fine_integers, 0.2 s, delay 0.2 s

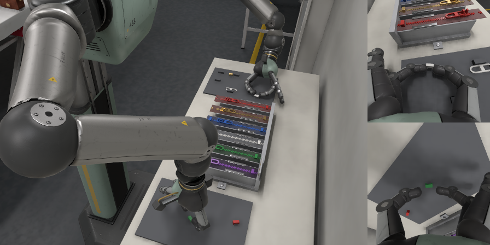R 385 -332 29, -2 2 -100, -78 62 3, 26, tips 0 -23 129, 23 103 129, 0 21 130, -23 103 129. L 471 249 19, -8 -83 -55, -97 18 -13, 10, tips 0 16 129, 23 -91 138, 0 -11 131, -23 -91 138. Base. Camera 511 -760 761, -23 70 -67, 95 31 0
38468,-33238,2886,13582,-28226,-471,2616,0,-2277,12904,2303,10263,12904,0,2110,13033,-2303,10279,12889,47139,24905,1854,14138,-18260,9090,979,0,1643,12932,2303,-9065,13842,0,-1106,13098,-2303,-9116,13753,0,0,0

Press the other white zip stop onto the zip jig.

38479,-33227,2889,13585,-28229,-485,2594,0,-2232,12856,2303,10312,12937,0,2120,13025,-2303,10339,12857,47066,24702,1895,14136,-18267,9085,0,0,1431,12803,2303,-9060,13847,0,-773,12959,-2303,-9121,13748,-10,12,3
